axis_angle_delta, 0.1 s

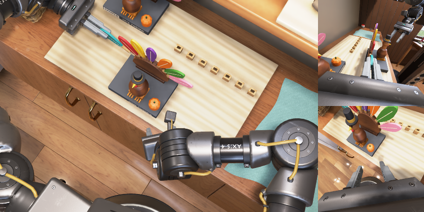R 380 116 125, 39 42 -82, 73 -69 0, 50. L 527 402 131, 3 -97 -25, -100 -3 0, 5. Camera 145 -20 1278, 24 15 -96, 56 -83 1

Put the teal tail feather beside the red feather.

right position: 0.0 0.0 0.0
left position: 0.0 -1.1 -0.4; rotation: -0.86 0.02 -0.51 0.2; gripper: 0.0
